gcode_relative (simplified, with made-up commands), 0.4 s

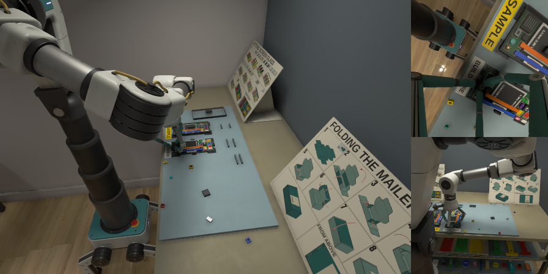R 358 -35 0, 0 -1 -100, 100 1 0, 20, tips 0 -16 167, 14 8 167, -14 8 168. Base. Camera 432 -774 633, 6 79 -61, 99 -11 -4

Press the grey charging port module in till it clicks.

G91 G1 X6.3 Y0.5 Z2.3 A0.0 B0.0 C0.0 S5.4
M100 (thumb) 0.0 7.1 0.0
M100 (index) -5.5 -2.8 0.0
M100 (middle) 5.4 -3.9 0.0
